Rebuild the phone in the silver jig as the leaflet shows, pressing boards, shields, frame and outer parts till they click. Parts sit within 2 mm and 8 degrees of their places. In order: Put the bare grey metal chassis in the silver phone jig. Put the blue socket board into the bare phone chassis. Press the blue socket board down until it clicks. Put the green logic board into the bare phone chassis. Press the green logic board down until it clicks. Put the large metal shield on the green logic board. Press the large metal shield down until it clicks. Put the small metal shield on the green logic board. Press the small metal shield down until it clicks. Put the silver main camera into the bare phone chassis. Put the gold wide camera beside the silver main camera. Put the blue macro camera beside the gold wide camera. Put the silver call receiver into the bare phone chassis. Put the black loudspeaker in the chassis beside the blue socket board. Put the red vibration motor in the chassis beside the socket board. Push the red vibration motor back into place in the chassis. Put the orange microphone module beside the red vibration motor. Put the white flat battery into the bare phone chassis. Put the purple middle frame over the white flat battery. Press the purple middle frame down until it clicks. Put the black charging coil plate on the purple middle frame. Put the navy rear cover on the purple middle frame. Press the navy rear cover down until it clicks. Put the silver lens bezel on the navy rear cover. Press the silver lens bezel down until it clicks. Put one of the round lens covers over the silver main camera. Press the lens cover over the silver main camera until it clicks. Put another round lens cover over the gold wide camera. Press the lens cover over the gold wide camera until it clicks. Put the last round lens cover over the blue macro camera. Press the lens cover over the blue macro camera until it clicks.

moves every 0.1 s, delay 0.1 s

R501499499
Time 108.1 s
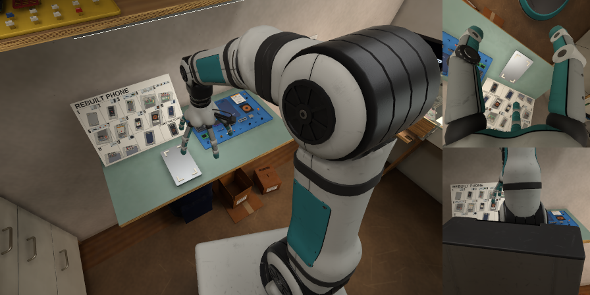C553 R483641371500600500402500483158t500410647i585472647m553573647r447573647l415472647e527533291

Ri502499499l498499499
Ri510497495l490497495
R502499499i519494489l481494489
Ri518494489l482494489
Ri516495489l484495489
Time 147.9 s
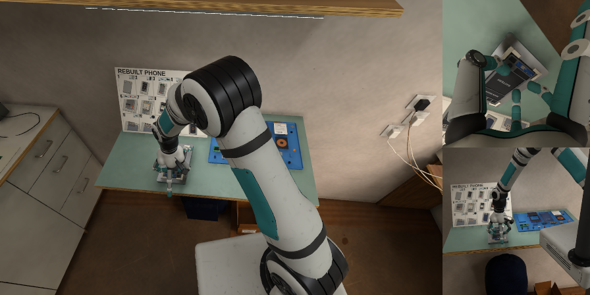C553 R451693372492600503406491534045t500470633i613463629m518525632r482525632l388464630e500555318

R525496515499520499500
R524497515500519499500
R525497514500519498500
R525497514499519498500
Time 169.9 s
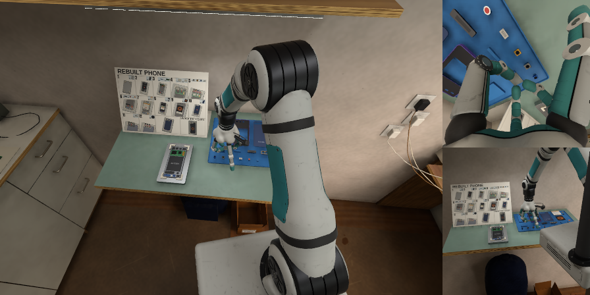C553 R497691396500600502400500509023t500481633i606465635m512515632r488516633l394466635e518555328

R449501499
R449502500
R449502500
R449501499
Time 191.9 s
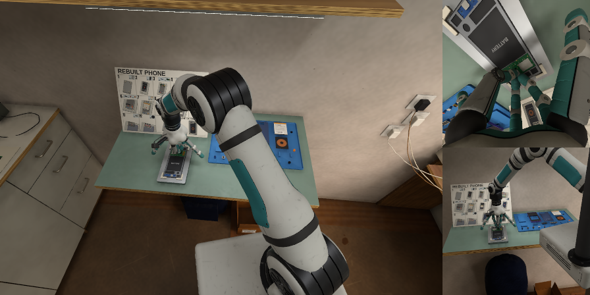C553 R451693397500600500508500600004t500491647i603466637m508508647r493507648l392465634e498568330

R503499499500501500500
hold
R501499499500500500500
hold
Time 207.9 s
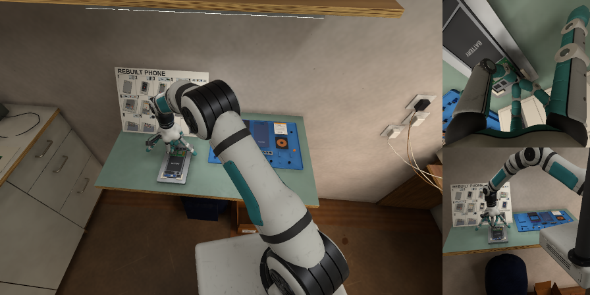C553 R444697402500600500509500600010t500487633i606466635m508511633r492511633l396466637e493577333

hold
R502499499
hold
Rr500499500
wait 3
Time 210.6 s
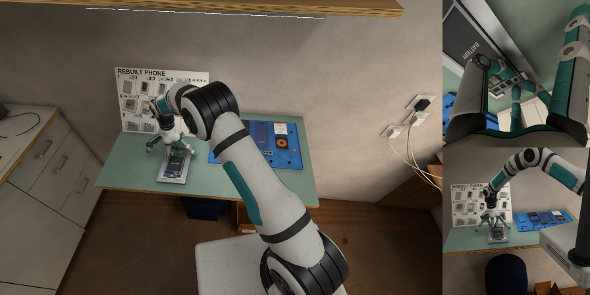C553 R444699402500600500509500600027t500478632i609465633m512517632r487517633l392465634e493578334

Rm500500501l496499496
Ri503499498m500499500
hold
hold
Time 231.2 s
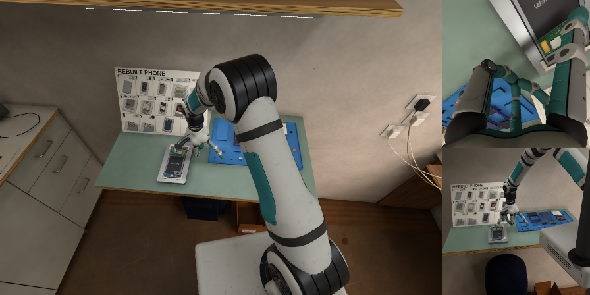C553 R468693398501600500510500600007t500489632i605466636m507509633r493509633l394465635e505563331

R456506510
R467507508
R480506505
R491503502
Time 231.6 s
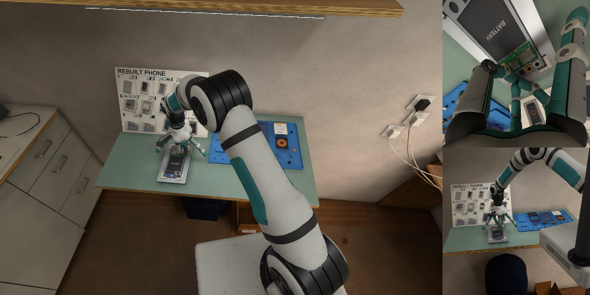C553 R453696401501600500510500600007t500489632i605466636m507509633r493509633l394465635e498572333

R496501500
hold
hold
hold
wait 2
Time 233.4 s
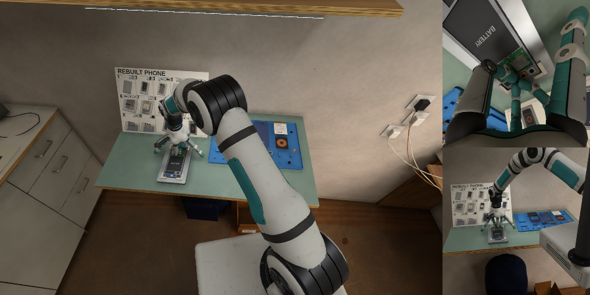C553 R452699402500600500510500600007t500489632i605466636m507509633r493509633l394465635e497574334

Rt500499500i501500500m500501500r500501500
Rr499501500
Rt500498500m501501500
Rt500498500i501500500m501502500r499501500
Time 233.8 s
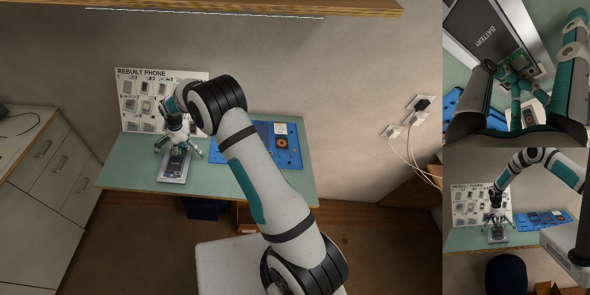C553 R452699402500600500510500600008t500488632i605466636m507510633r492510633l394465635e497574334

Rt500496501i499500501m502503500r498503500
Rt500491501i502499498m504506500r496506500l498499498
Rt500490501i504498496l496499496
Rt500491501r498504500l495498495
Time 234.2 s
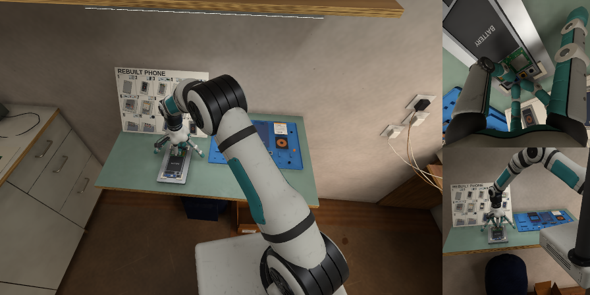C553 R452699402500600500510500600020t500481632i605466636m511515633r489514632l393465634e497574334

R501499499t500494501i504499497l495499496
Ri504499497
Rt500499501i504499497
Ri504499496
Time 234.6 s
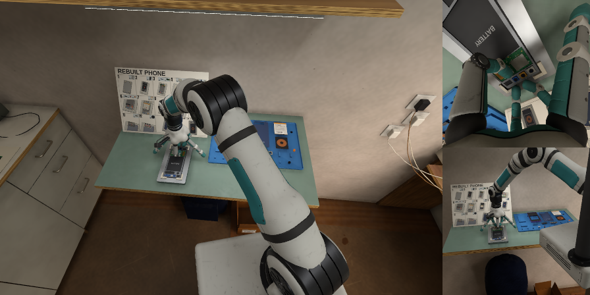C553 R452699402500600500510500600026t500477632i609465633m512516633r488516632l387464630e497574334

Rt500501501i504499496
Rt500501501l500500499
Rt500502501
Rl499499499
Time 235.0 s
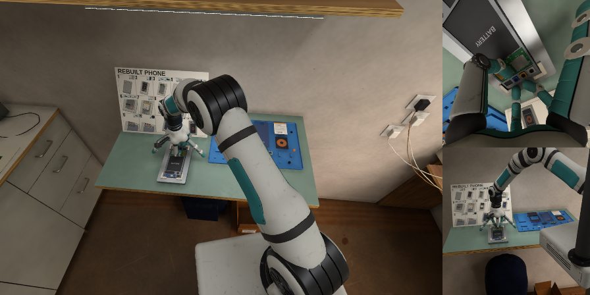C553 R452699402500600500510500600025t500478633i612464630m512516633r488516632l388464630e497574334

Rt500502501
hold
hold
hold
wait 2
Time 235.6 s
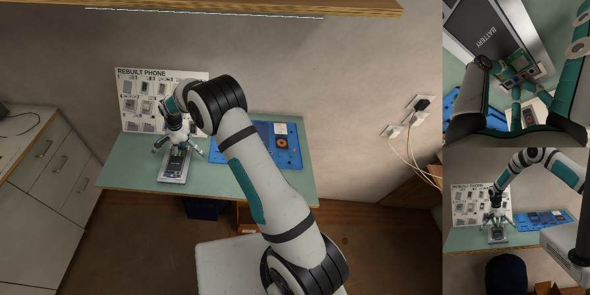C553 R452699402500600500510500600023t500481633i612464629m512516633r488516632l387463629e497574334

Rt500501500
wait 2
R501495500
R501492500
R502493505502500500500
R502497509503500500500t500499500
R502500510503500500500
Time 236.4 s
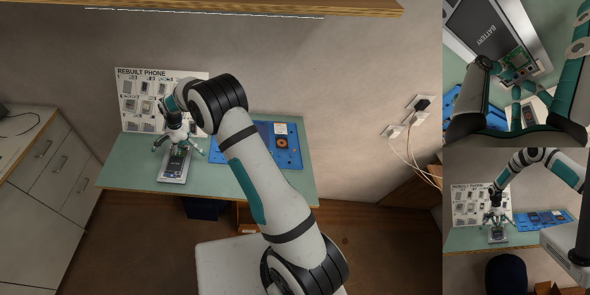C553 R452697403500600501510499600023t500481633i613464629m512516633r488516632l387463629e497574334

R501502508502500500500
R502503505
R502503502501500500500
R502501500
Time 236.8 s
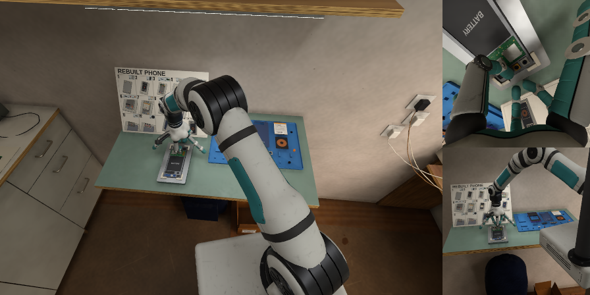C553 R452698407500600504510496599024t500480633i612464629m512516633r488516632l387463629e497575335

hold
hold
R502496499
R503491498
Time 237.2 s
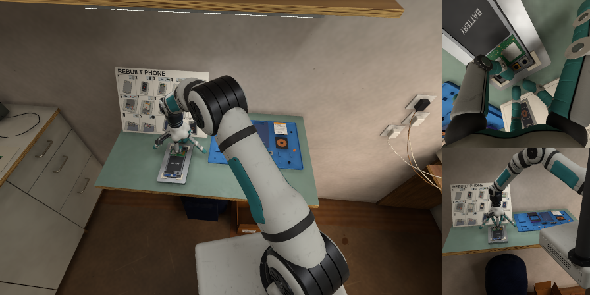C553 R452698407500600504510496599024t500480632i613464629m512516633r488516632l387463629e497575335

R508488497
R516487495
R529488492499500500500
R540490490
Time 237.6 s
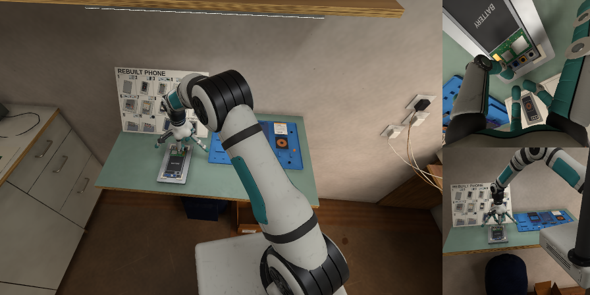C553 R459694405500600504510496599024t500480633i613464629m512516633r488516632l387463629e501569333

R546492488
R548494487499500500500
R549495487
R549497487499500500500
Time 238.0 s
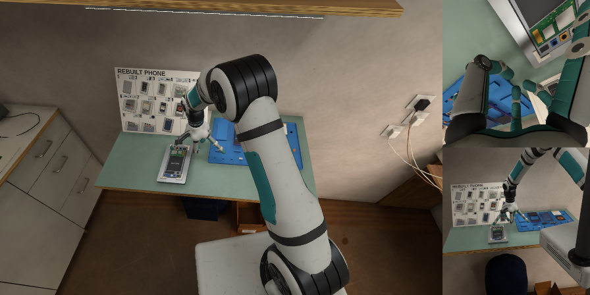C553 R478691400500600503510497600024t500480633i613464629m512516633r488516632l387463629e511559330

R549498487
R549498487499500500500
R549499487
R548500487499500499500
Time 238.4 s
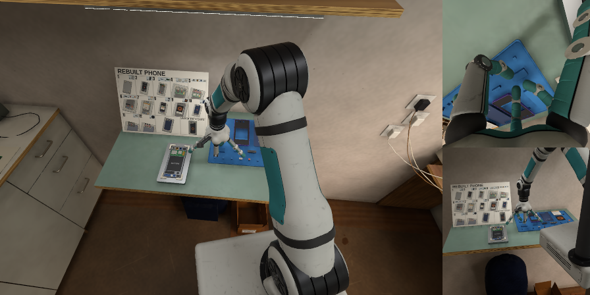C553 R499691395499600502509498600024t500480633i613464629m512516633r488516632l387463629e521553327

R546500487498500499500
R543500489
R533501491
R521501494
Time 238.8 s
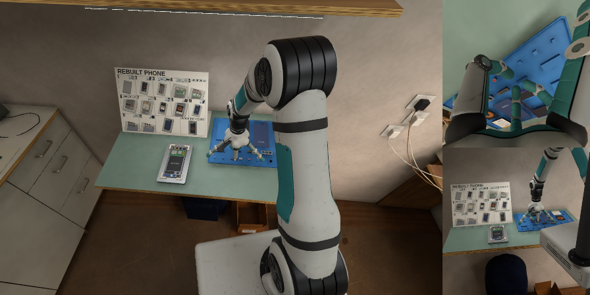C553 R516692390500600500509500600024t500480633i613464629m512516633r488516632l387463629e528550326

R511500496
R506500498
hold
hold
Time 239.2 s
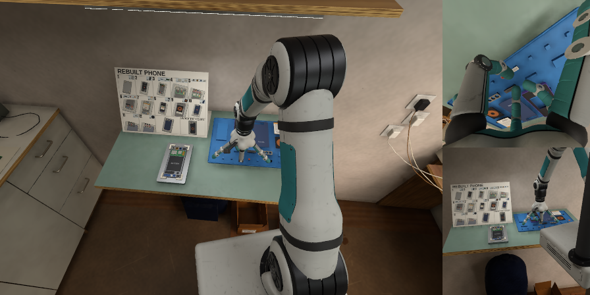C553 R519692389500600500509500600024t500480633i613464629m512516633r488516632l387463629e530550326

hold
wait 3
R501503499t500504500m498497500r502498500
R501508499t500502499m499498499r501499499
R501511500t500508495i496501503m496494495r504494496l503501502
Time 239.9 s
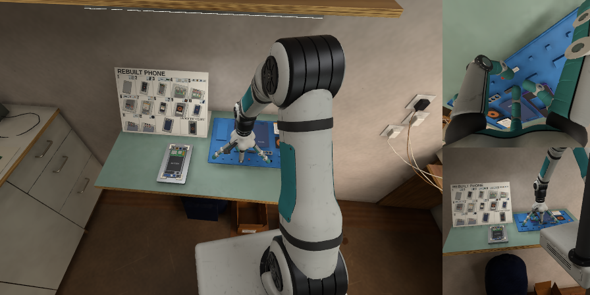C553 R519694389500600500509500600020t500482633i613464629m511515633r489515632l387463629e529551327

R502510500t500502500i500499500m499498500r501498500l501500500
R502510499t500503499i500500501m498498499r501498499l501500500
R501510499t500506497i497501503m496495497r503495497l503501503
R501510499t500499501i500500499m500501501r500501501l498500499
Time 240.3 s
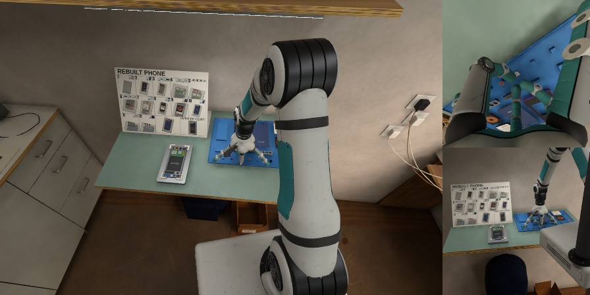C553 R519699389500600500509500600011t500487630i611464631m508511630r491512630l389464630e529554330

R501509499i502499498r499501502
R501505499i504499496m502503503
hold
Rt500499501i503499497
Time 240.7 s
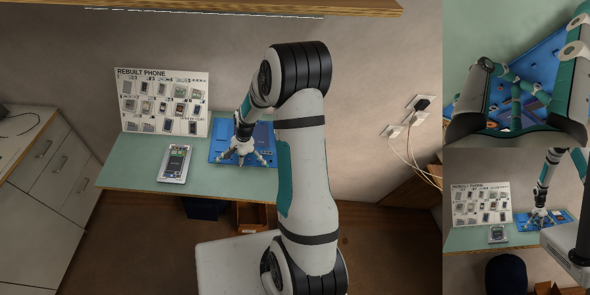C553 R519701389500600500509500600015t500485632i610464632m509513632r491512632l387463629e529555331

hold
Rt500501500m499499500r501499500
Rt500505500i503499497m497496500r503497500
hold
Rt500505500m497496500r503497500
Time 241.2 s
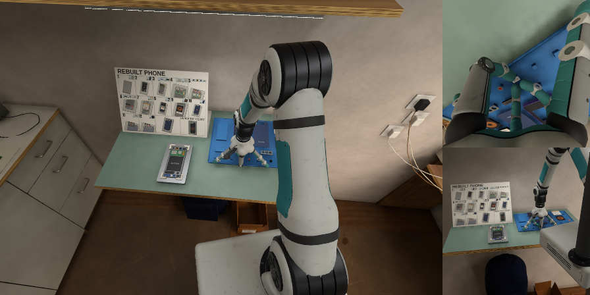C553 R519701389500600500509500600010t500487632i611464631m507511633r492511632l387463629e529555331

Rt500505500m497496500r503496500
Rt500501499m499499499r501499499
Ri500500499l502500502
Ri499500501l503501503
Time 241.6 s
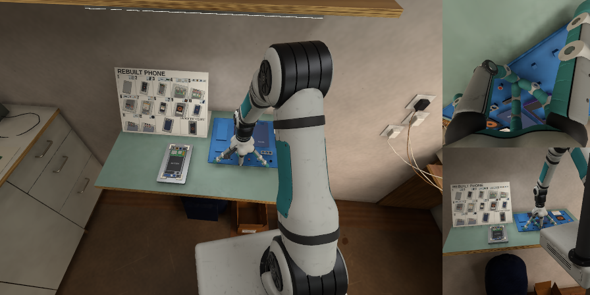C553 R519701389500600500509500600007t500489633i611464631m507510634r493510634l387463629e529555331

Rm499498498l503501503
Rl503501502
Ri500501500
hold
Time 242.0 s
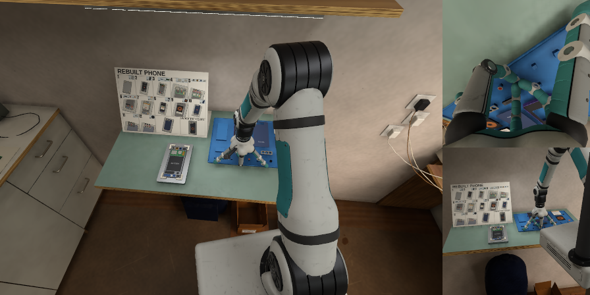C553 R519701389500600500509500600008t500489633i610464632m507510633r493510633l391465633e529555331

R501494499i499500500l503501502
R501490499i498500501
Ri497500502
R501497499
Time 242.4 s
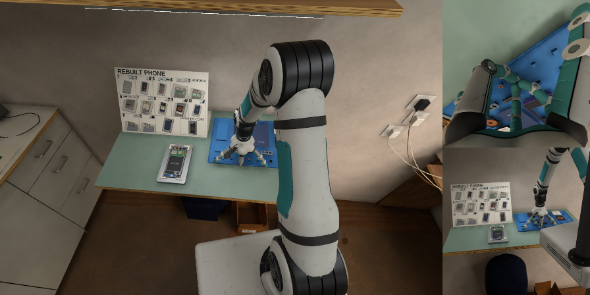C553 R519699389500600500509500600008t500489633i607465634m507509633r493510633l394466634e529554330

hold
hold
R494493501
R484487503
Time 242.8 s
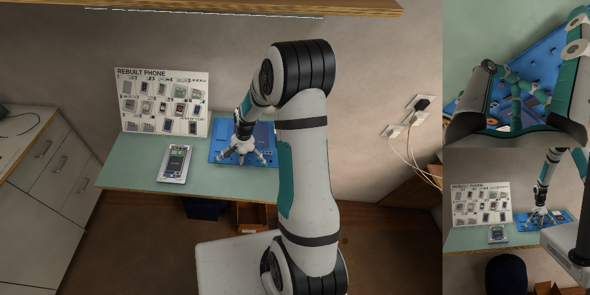C553 R518698389500600500509500600008t500489633i605465635m507509633r493510633l394466635e529553329

R469484505
R456486507
R449489510
R448493510
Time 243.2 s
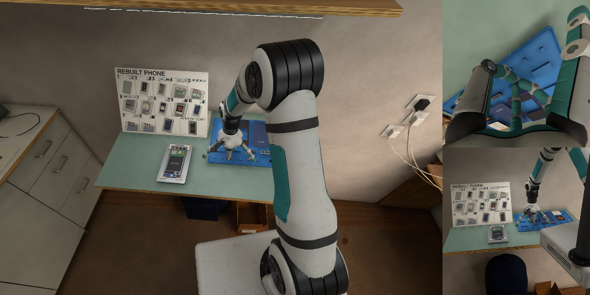C553 R501692393501600500509500600008t500489633i605465635m507509633r493510633l394466635e521553328

R448496509
R448498509
R448500509
R448503510
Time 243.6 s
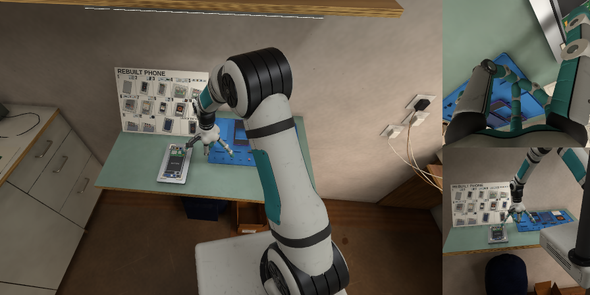C553 R478692397501600500509500600008t500489633i605465635m507509633r493510633l394466635e510559330

R450506509
R454508508
R466508506
R479508504
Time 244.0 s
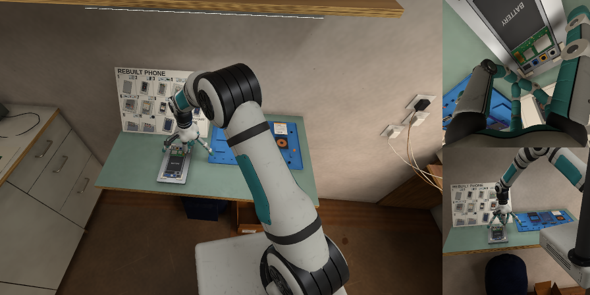C553 R459695401501600500509500600008t500489633i605465635m507509633r493510633l394466635e501569333

R491505501
R497502500
hold
hold
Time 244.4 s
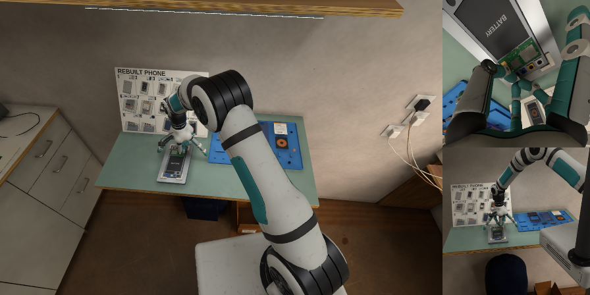C553 R456697402500600500509500600008t500489633i605465635m507509633r493510633l394466635e499571333

R501499499
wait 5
R501503499
R501507499
hold
R502501500m498499498
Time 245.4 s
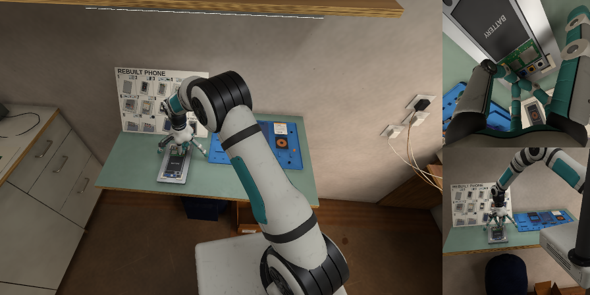C553 R456699401500600500509500600008t500489633i605465635m507509633r493510633l394466635e499572334

hold
hold
R501499499
hold
